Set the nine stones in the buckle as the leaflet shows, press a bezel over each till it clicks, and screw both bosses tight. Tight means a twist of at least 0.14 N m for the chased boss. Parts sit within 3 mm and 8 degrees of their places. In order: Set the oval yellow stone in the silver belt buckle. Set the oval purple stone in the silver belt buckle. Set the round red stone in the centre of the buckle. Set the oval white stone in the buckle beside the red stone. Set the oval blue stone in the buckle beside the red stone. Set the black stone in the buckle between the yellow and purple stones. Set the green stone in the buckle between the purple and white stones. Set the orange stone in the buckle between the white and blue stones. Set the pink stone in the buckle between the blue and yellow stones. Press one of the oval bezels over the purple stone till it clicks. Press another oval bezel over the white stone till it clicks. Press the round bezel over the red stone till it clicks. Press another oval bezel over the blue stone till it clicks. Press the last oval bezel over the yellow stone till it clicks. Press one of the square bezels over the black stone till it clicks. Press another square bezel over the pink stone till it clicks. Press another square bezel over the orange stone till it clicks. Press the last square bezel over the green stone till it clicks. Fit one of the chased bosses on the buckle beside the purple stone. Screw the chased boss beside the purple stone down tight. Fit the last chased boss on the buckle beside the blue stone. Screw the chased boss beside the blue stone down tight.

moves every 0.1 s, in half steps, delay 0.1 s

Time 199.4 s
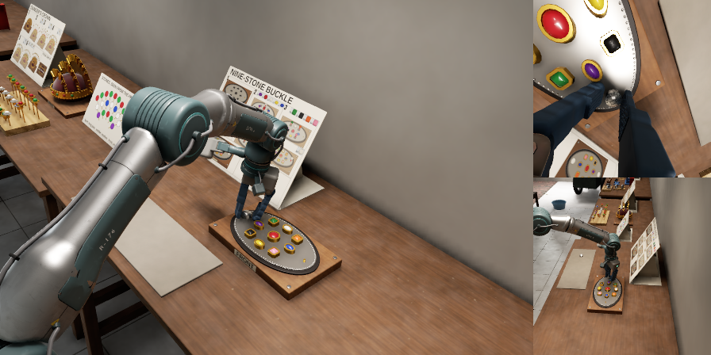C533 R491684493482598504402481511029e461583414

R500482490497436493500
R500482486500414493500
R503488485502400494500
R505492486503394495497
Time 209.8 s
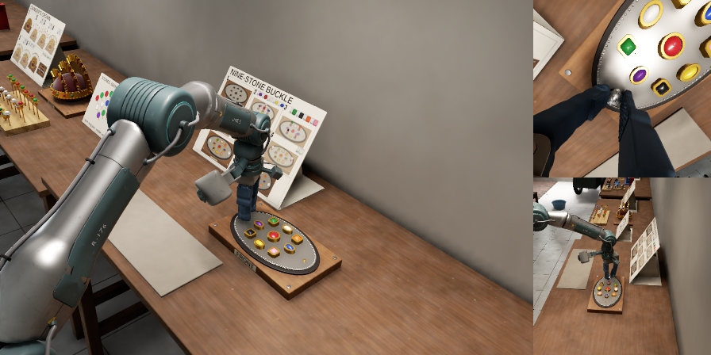C533 R494684490500600498459499409021e456580414

R495504507500612503500
R497504508502614501500
R499504509502614501500
R501504508502612501500
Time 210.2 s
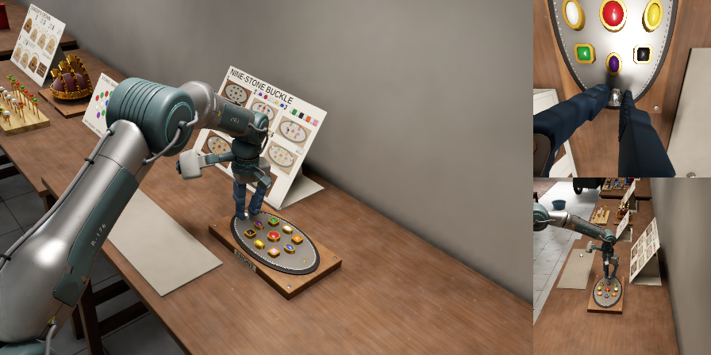C533 R492684492499600499406499467021e455580414

R504504508502612501500
R507504507503614500500
R508504506503614500500
R509504504503612500500
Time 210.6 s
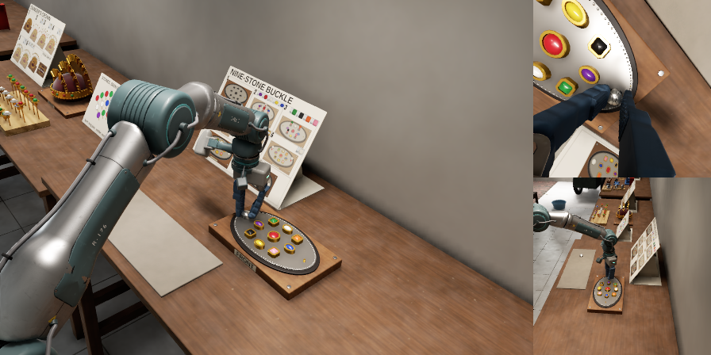C533 R492684494499600501411499545021e456581415

R510504503503612500500
R512504501503614500500
R514504498500614500500
R513504495500612500500
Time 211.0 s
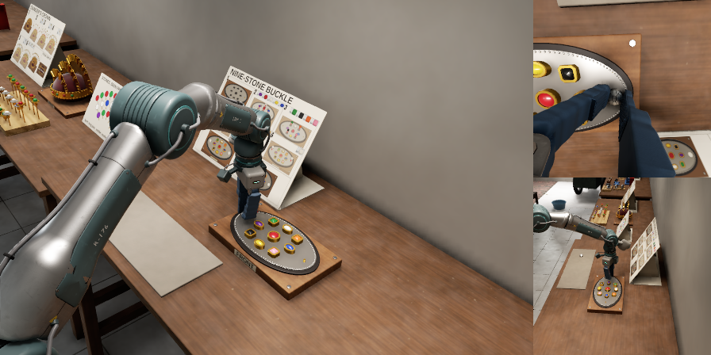C533 R494684496500600502471498596021e456582415

R513504492501612498500
R511504491501614498500
R511504488500614500500
R509504487498612499500
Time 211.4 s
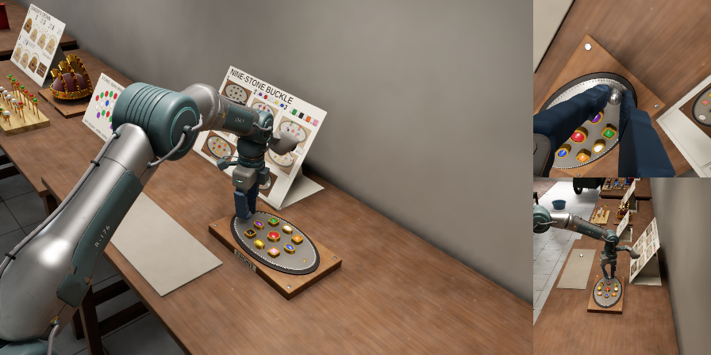C533 R496684496501600503540497591020e457582415

R508504486498612499500
R506504485498612499500
R503504485498608499500
R502504487498598499500
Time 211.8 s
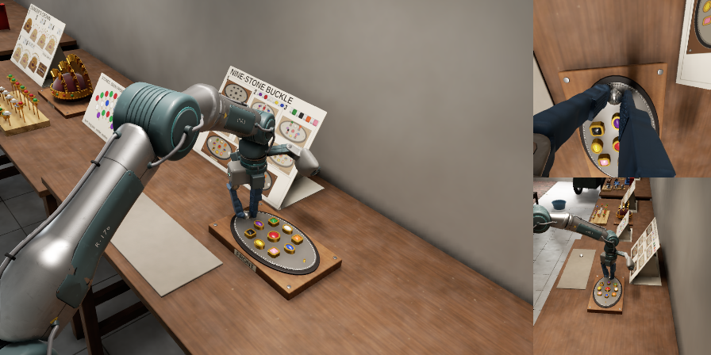C533 R498684494502600501597498525020e457582415

R501504488498576499500
R500504490500552500500
R500504493500526500500
R501504496498510499500
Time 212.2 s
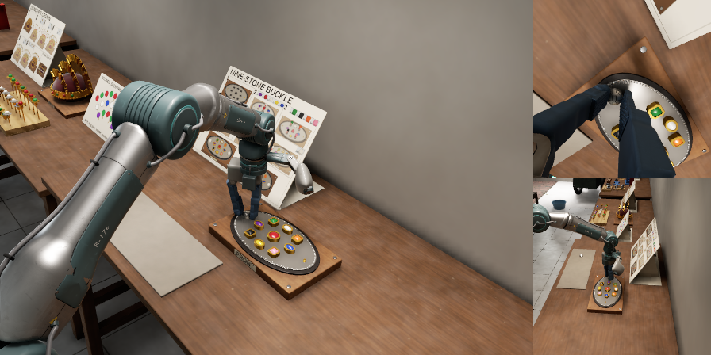C533 R498684492502600501597498477020e457581414

hold
hold
R501504496500502500510
R501504496500502500506
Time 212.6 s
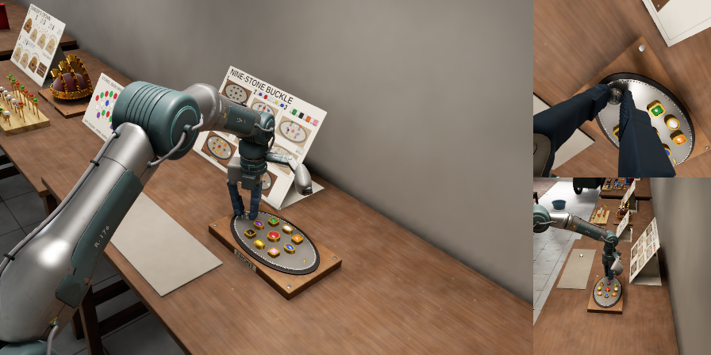C533 R498684492502600500597498476020e457581414

hold
hold
R498496499500498500500
R501492498500482500500
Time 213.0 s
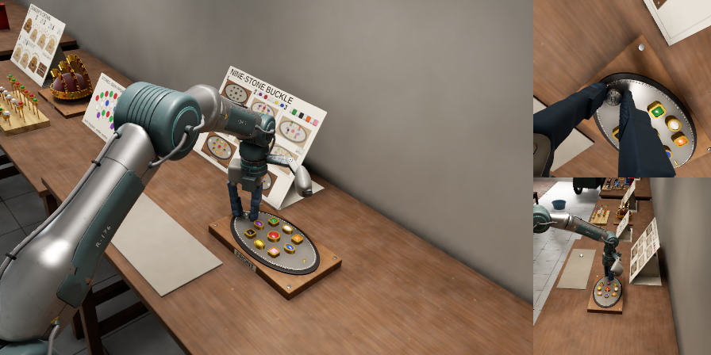C533 R498685492502600500597498475026e457582414

R504490501500464500500
R504490505501438498500
R499492509501414498500
R496494509500398500500
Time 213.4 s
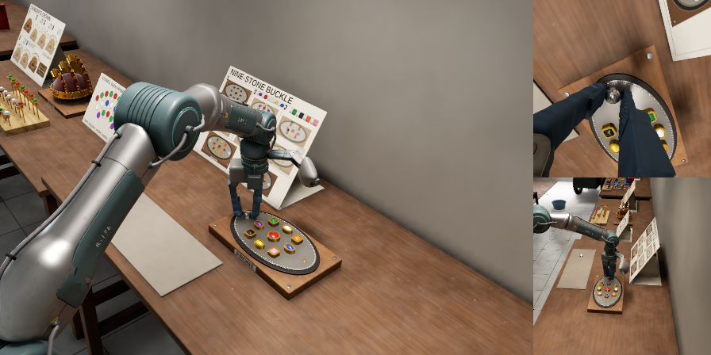C533 R499684493503600500600497509026e457582414

R496496509500392500500
R494496508500390500500
R490496507502390501500
R487496505502390501500
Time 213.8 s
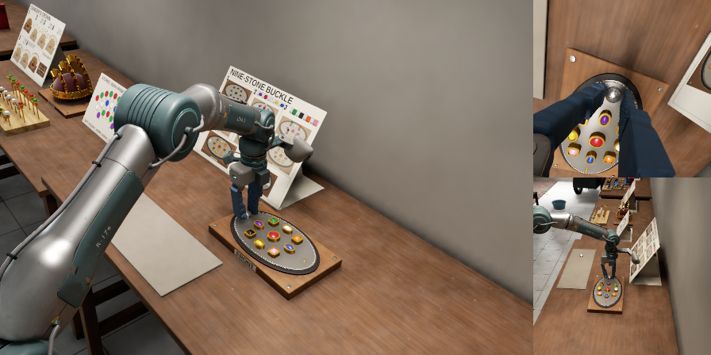C533 R498683495502600501571498570026e457583415

R486498502502390501500
R486498500500388500500
R486498495500388500500
R487496493502390501500
